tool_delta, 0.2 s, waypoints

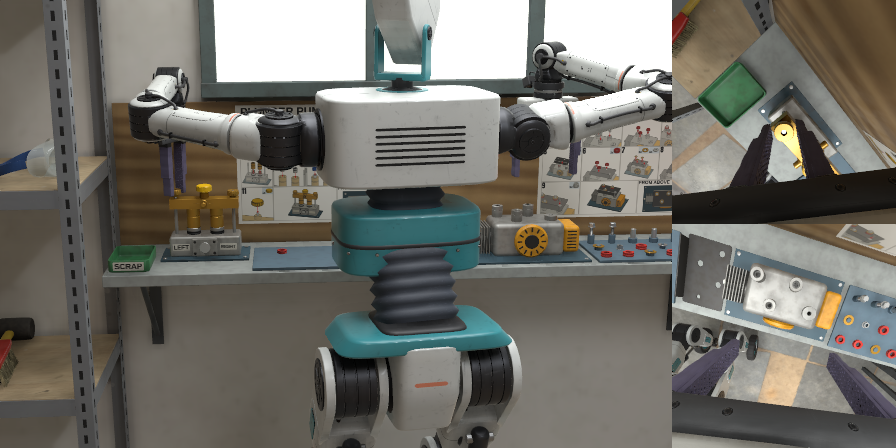R 475 410 2115, 0 100 0, 98 0 19, 128. L -388 465 2190, 0 100 0, 48 0 88, 35. Base. Camera 631, 0 25 97, 100 1 0

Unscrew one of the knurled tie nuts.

L500500500500500553500 B500500500
